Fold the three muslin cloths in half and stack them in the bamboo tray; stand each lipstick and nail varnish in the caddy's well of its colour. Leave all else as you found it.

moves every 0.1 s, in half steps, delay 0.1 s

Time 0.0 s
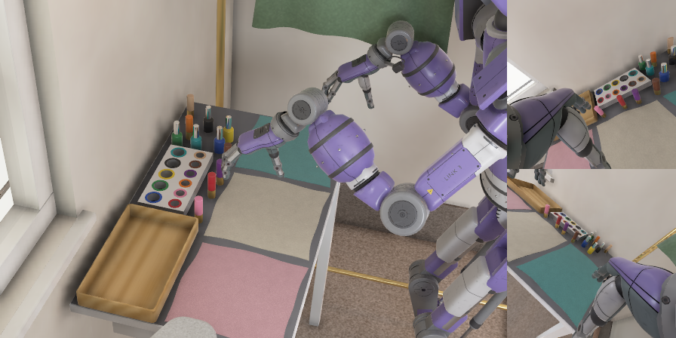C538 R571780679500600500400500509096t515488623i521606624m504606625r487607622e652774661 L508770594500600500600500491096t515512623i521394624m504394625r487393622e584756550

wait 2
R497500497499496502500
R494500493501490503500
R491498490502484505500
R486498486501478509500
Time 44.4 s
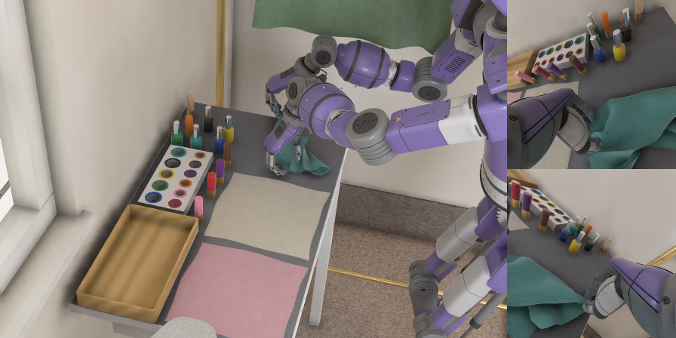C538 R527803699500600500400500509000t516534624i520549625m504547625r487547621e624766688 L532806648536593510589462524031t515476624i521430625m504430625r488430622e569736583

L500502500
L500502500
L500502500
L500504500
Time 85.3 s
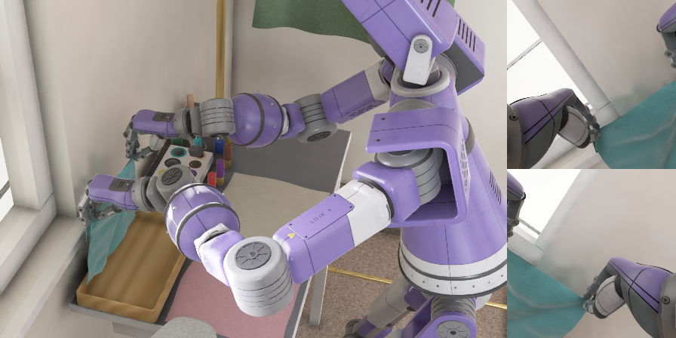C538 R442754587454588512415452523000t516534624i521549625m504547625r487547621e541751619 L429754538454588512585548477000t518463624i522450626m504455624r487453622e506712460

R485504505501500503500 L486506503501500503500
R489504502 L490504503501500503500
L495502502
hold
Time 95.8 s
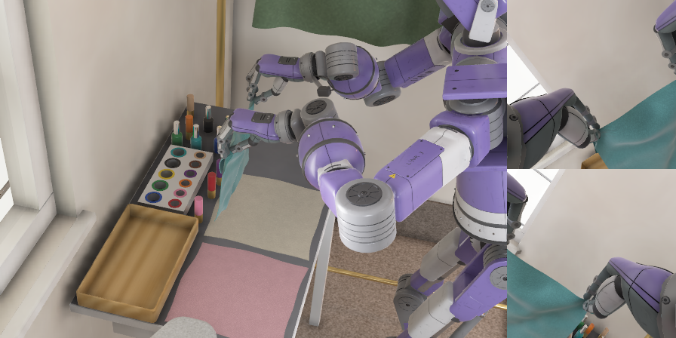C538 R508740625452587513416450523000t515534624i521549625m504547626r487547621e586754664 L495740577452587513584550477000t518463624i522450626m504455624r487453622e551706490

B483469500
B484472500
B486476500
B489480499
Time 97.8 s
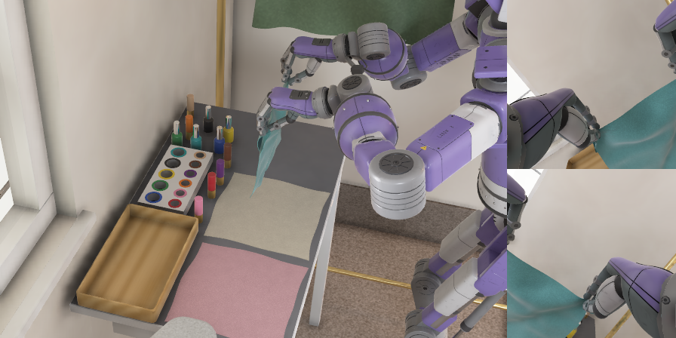C538 R527740646455588512415453524000t515534624i521549625m504547626r487547621e605754684 L514740598455589512585546476000t518463624i522450626m504455624r487453622e565706510

R538514551495500485500 L538514551495498485500
R540516552496500483500 L540514552495498485500e460506560
R540516552496500483500 L542516552496500483500e464504561
R541516550497500484500 L541516550496500483500e467504560
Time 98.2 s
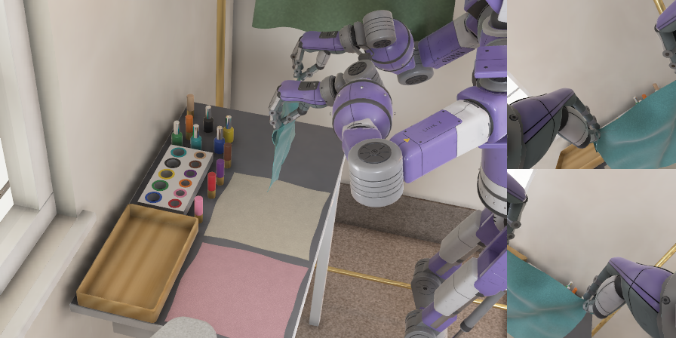C538 R535743656464593509410463525000t515534624i521549625m504547626r487547621e611755691 L522743608464593509590537476000t518463624i522450626m504455624r487453622e557708521

R540518547497500484500e538496540 L542518548496500483500
R542518548496500483500e541494539 L542518548495500485500
R542518548496500483500e544494536 L542518548497500486500
R542522546495500485500e547496533 L544522547496500483500
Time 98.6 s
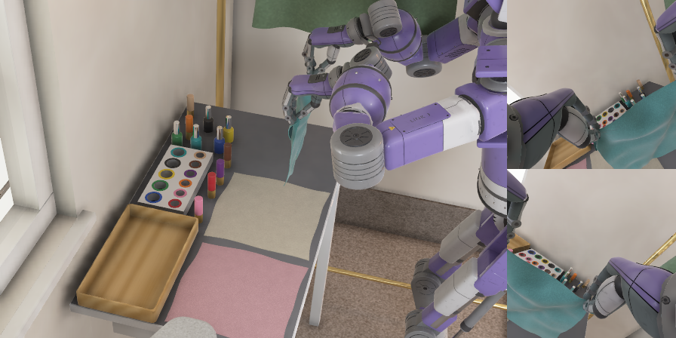C538 R543746664473596508407472525000t515534624i521549625m504547626r487547621e619754699 L530746616474596507593527475000t518463624i522450626m504455624r487453622e551710534

R543522544497500486500 L543522544496500483500
R545524545497500484500 L544524542497500486500
R545524545496500483500 L546524543497500486500
R545524540495500485500 L546526541495500485500
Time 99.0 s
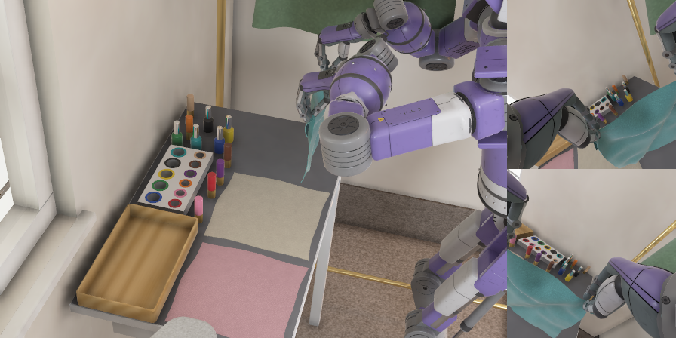C538 R553752675486599504404485525000t515534624i522549625m504547626r487547621e630753705 L540752627486599504596515474000t518463624i522450626m504455624r487453622e548713547

R545526540497500486500 L545526540495500485500
R540524535497500486500 L538524534496500488500
R534522530498500489500 L534520530498500489500e501512541
R524516520499500491500 L526516523499500491500e502506529
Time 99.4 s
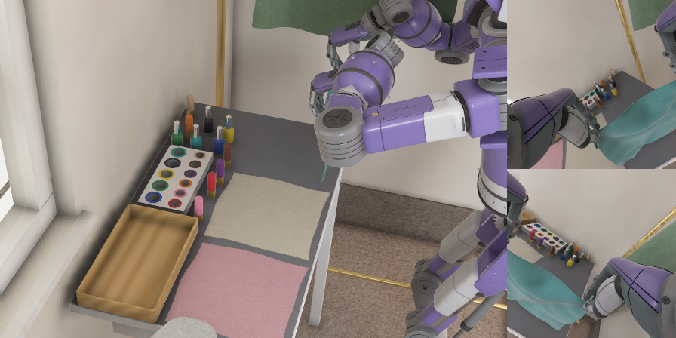C538 R563757683496600501403495526000t515534624i522549625m504547626r487547621e642751710 L550757635496600501596504474000t518463624i522450626m504455624r487453622e548718558

R517510513498500495500 L516510515
R508504507 L509504505499500497500
L504502501
hold
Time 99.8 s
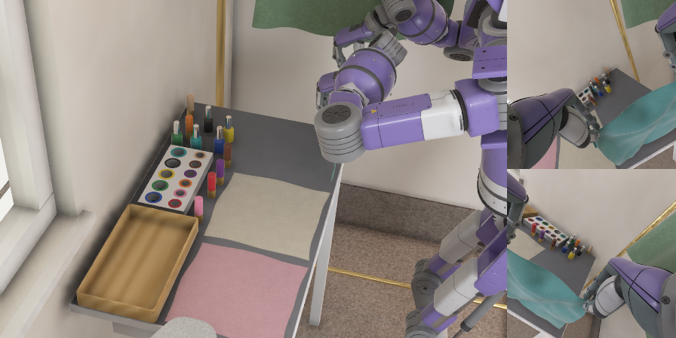C538 R567759687500600500403500526000t515534624i522549625m504547626r487547621e647750712 L554759639500600500597500474000t518463624i522450626m504455624r487453622e548719563

R500500500
hold
hold
hold
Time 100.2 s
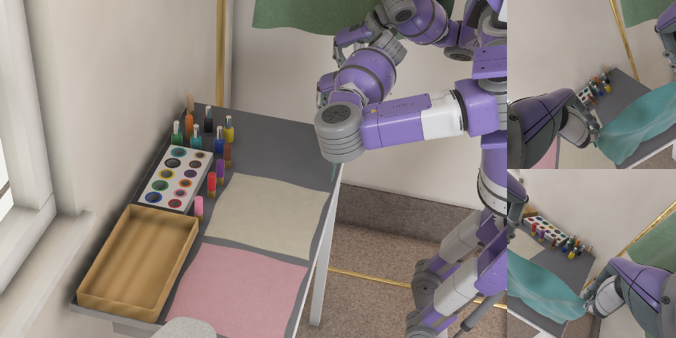C538 R567759687500600500403500526000t515534624i522549625m504547626r487547621e647750712 L554759639500600500597500474000t518463624i522450626m504455624r487453622e548719563

hold
hold
hold
hold
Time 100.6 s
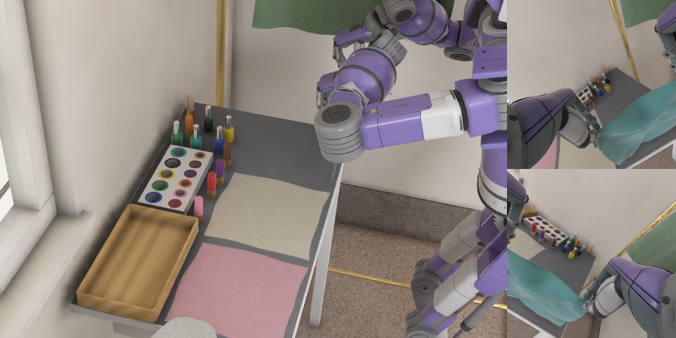C538 R567759687500600500403500526000t515534624i522549625m504547626r487547621e647750712 L554759639500600500597500474000t518463624i522450626m504455624r487453622e548719563

hold
hold
hold
hold
hold
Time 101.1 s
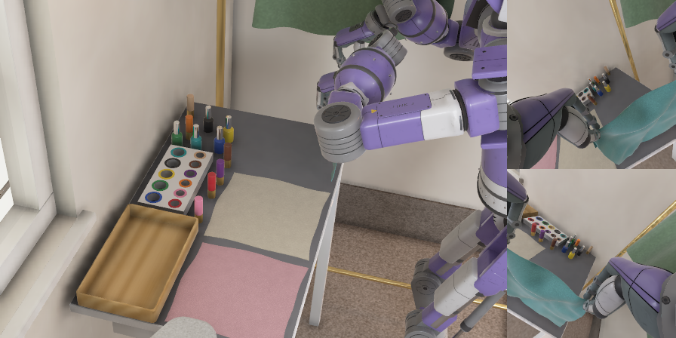C538 R567759687500600500403500526000t515534624i522549625m504547626r487547621e647750712 L554759639500600500597500474000t518463624i522450626m504455624r487453622e548719563

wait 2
R507500498500500496500 L507500498501500498500e497494501
R514500497500500494500 L514500497500500496500e496488500
R522502493499500491500 L522500493497500490500e495480502
R528502494496500488500 L526502493496500488500e492474503
R531504492495500485500e503484516 L531504492497500486500e492472503
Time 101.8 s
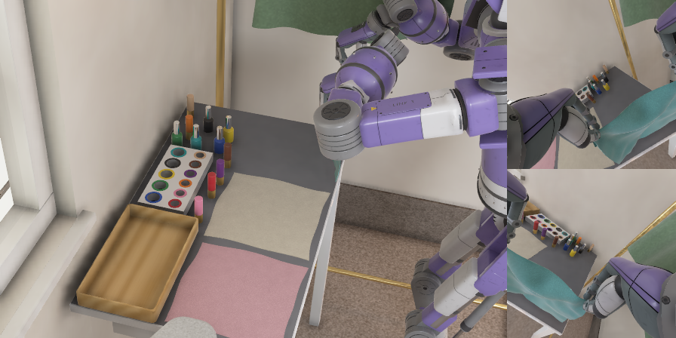C538 R569759686503600500403503526000t515534624i522549625m504547626r487547621e647750712 L556759638502600500597498474000t518463624i522450626m504455624r487453622e547717563

R531504492496500483500e503472525 L531504492496500483500e493472502
R526504493496500483500e500470523 L526504493496500483500e496476500
R521508495496500483500e499478519 L520508493496500483500e496486499
R517518496496500488500e508478518 L517518494496500488500e499502497
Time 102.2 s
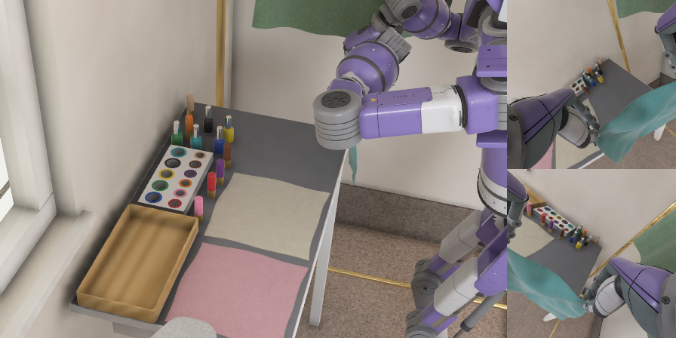C538 R575760684513599497404513525000t515534624i522549625m504547626r487547621e648745716 L563760636513599497596487474000t518463624i522450626m504455624r487453622e546711564

R512528496498500493500e520478516 L514528497498500493500e503514499
R511542498e529486509 L511540498
R507548498 L505548498
R498542499500500504500 L498542499500500504500
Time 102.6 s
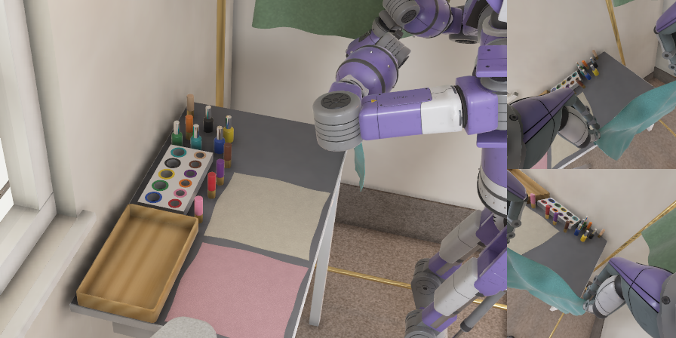C538 R579766684521598495406521525000t515534624i522549625m504547626r487547621e651741719 L566766635520598495595480475000t518463624i522450626m504455624r487453622e546713564

R489530502501500509500 L488530504502500507500
R476522508502500511500 L474522507503500510500
R463518512502500511500 L462518509505500510500
R453516512505500510500 L453516512504500512500
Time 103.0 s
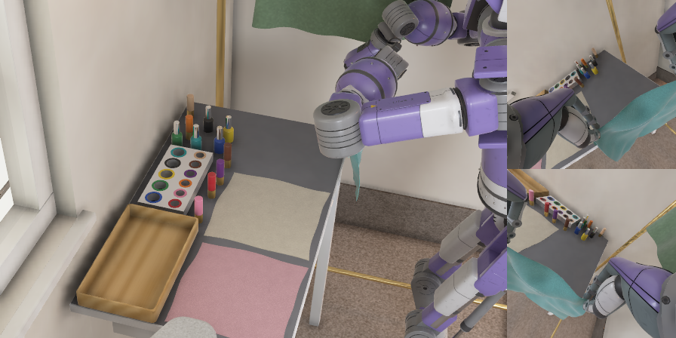C538 R578772684517598496405518525000t515534624i522549625m504547626r487547621e655743718 L565772636517598496595482475000t518463624i522450626m504455624r487453622e547717563

R448514512505500510500 L450514513502500511500e498494499
R445514515504500512500 L447516516502500511500
R447516516502500511500 L447514516505500510500e501508496
R452518514502500511500 L450518513505500510500e504516495
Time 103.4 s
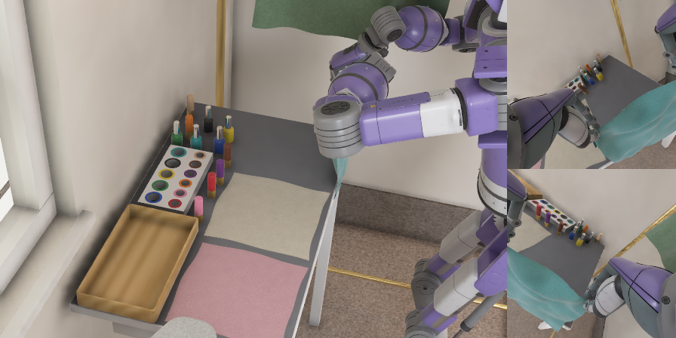C538 R566776687509600498404509526000t515534624i522549625m504547626r487547621e650746715 L553776639508600498596492474000t518463624i522450626m504455624r487453622e547717563

R455520511503500510500 L455520511503500510500
R458520510503500510500 L458520510503500510500
R459522512502500507500 L460524510503500508500
R462524511502500507500 L460524510503500508500
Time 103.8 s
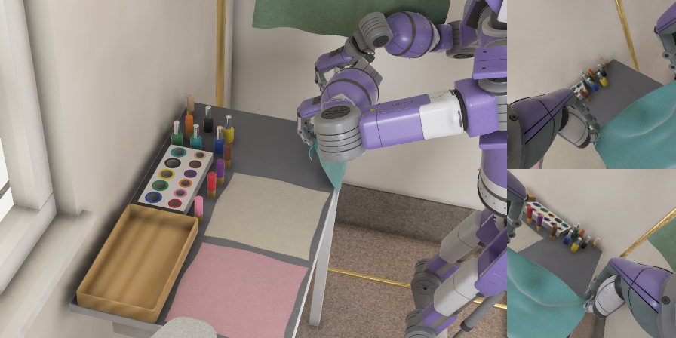C538 R556780689502600500403502526000t515534624i522549625m504547626r487547621e647750713 L544780641501600500597499474000t518463624i522450626m504455624r487453622e548719562

R462524511503502510500 L462524511502500507500
R462524511503500510500 L462524511502500507500
R462524511502500507500 L462524511502500507500e503506510
R462526509502500507500 L462526511502500507500e503504510
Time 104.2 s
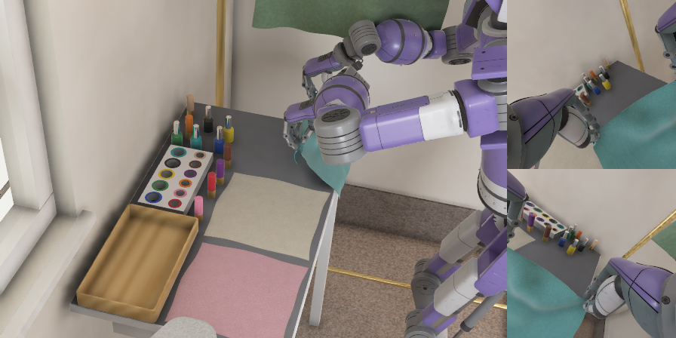C538 R549785691497600501404497526000t515534624i522549625m504547626r487547621e643752710 L536784643497600501597503474000t518463624i522450626m504455624r487453622e549722563

R462528509502500507500 L462526511502500505500
R462528509 L464528510502500505500
R464526510500500504500 L464526510502500505500
R469524509 L469524509
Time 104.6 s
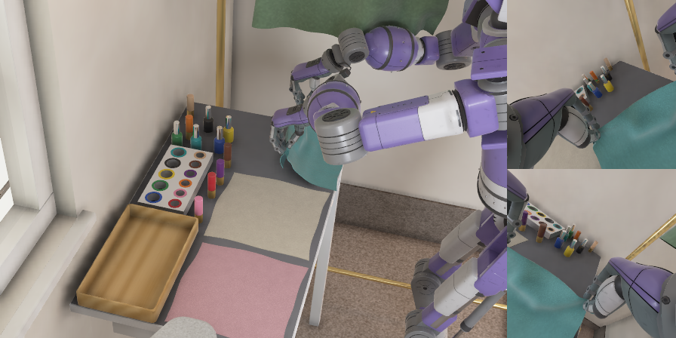C538 R540791694493600502404493526000t515534624i522549625m504547626r487547621e639754707 L527791646493600502596508474000t518463624i522450626m504455624r487453622e549723565

R473522509501500503500 L474522507501500503500
R481516506501500503500 L481516506
R488512504501500503500 L486512503501500503500
R495504502
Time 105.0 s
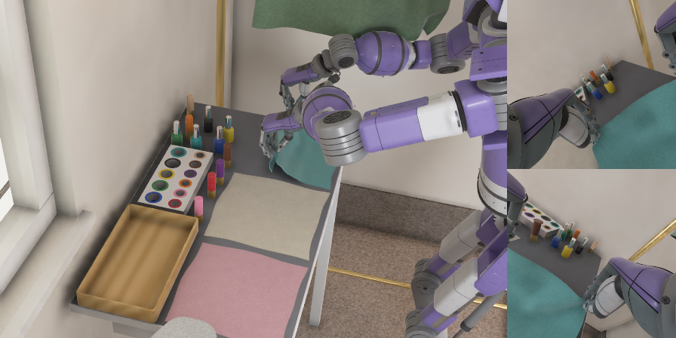C538 R534795695491600502404491525000t515534624i522549625m504547626r487547621e635756704 L521795647491600502596510474000t518463624i522450626m504455624r487453622e550726567

hold
hold
hold
hold
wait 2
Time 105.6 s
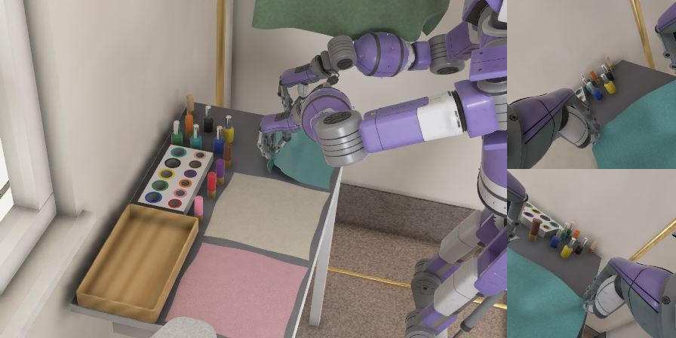C538 R533796696490599503404490526000t515534624i522549625m504547626r487547621e635756704 L520796648490599503596510474000t518463624i522450626m504455624r487453622e551726568

hold
R494496500501500503500 L496496500501500503500
R491492501500502504500 L492492503
R489492500502502505500 L490492503502500505500
R494496500502500505500 L495496502502500505500
R504510500 L505510498e501502503
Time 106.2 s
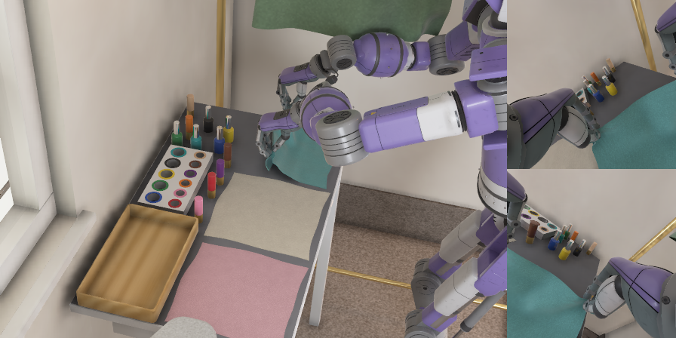C538 R532795696488599504404487526000t515534624i522549625m504547626r487547621e635756703 L519795648488599504596513474000t518463624i522450626m504455624r487453622e550726568

R516522497499500502500 L515522495e503508503
R521532495 L521532495
R524532494 L526534495
R524530494499500497500 L524530494499500497500
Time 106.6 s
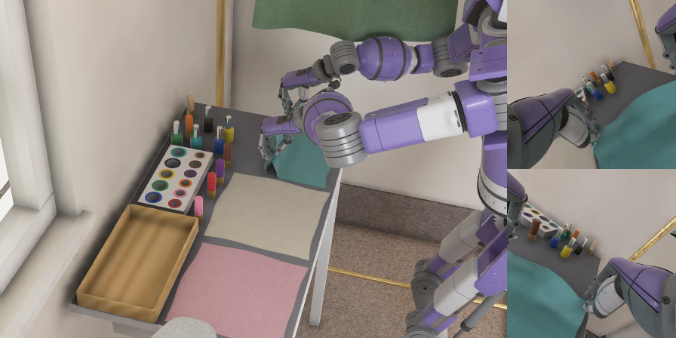C538 R533798695486599504404486526000t515534624i522549625m504547625r487547621e638757703 L521798648487599504596514474000t518463624i522450626m504455624r487453622e551727568

R522528493498500495500 L522526493498500495500
R519524494498500493500 L519524494498500495500
R517520494 L517520494498500495500
R514514497500500496500 L512514496500500496500
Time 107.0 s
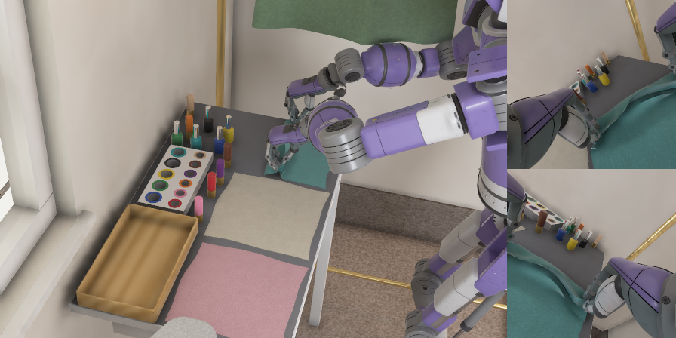C538 R539804694489599503404489526000t515534624i522549625m504547625r487547621e641758702 L526804646489599503596511474000t518463624i522450626m504455624r487453622e553731567

R510510497 L510508497
R504506500
L501502498
hold
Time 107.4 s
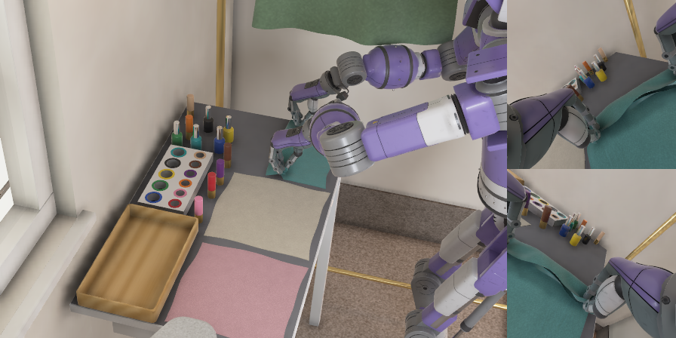C538 R541806693491600503404491526000t515534624i522549625m504547626r487547621e642759702 L528806646491600503596509474000t518463624i522449626m504455624r487453622e553732567

hold
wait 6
R500498500 L499498502
R497492501 L499492502
R497486503 L497486501499500502500
